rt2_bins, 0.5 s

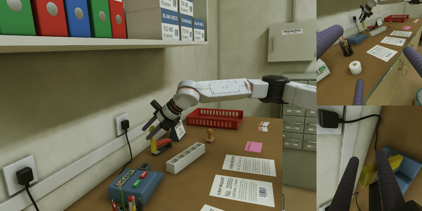R 682 -708 986, 55 -47 -70, -83 -44 -36, 36. L 663 86 1072, -9 -99 -7, -99 9 9, 116. Camera 885 163 1311, -27 -94 -23, -95 29 -6

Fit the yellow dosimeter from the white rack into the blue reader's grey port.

0 164 141 122 128 128 138 198 128 128 128 128 128 128 0
